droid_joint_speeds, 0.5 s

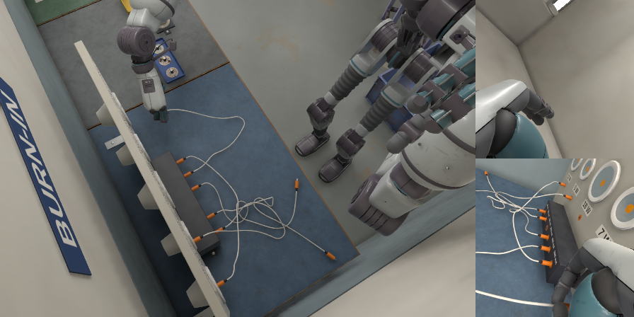R joints 110 61 -103 92 116 -45 -40, 731 -306 923, -7 5 -100, 53 85 0, 0, tips 21 50 133, 28 67 136, 9 55 83. L joints 93 15 5 128 18 -87 6, 640 269 1646, 96 -6 -27, -27 2 -96, 119, tips 21 14 152, 30 -130 154, 6 -130 154. Torso joints 480. Base. Camera 912 285 2021, -23 -27 -94, -79 62 2

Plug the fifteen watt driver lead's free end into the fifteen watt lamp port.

[-0.10, -0.19, 0.16, -0.38, 0.24, -0.34, -0.51, 1.00, 0.000, 0.004, -0.004, 0.002, -0.004, -0.004, 0.000, 0.000, -0.002, 0.00, 0.00, 0.00, 0.00, 0.00, 0.00, 0.00, 0.00, 0.000, 0.000, 0.000, 0.000, 0.000, 0.000, 0.000, 0.000, 0.000, 0.000, 0.000, 0.000, 0.000]
